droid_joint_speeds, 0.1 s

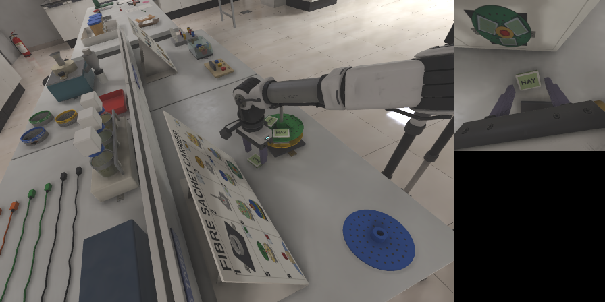R joints -17 107 111 88 71 71 -80, 756 -230 35, -1 -1 -100, 27 -96 1, 61. Torso joints 595. Base. Camera 955 234 563, -16 -70 -70, -92 37 -16

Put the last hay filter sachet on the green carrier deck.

[0.01, -0.07, 0.06, 0.00, 0.06, -0.07, -0.01, 0.44, 0.000, 0.000, 0.000, 0.00]
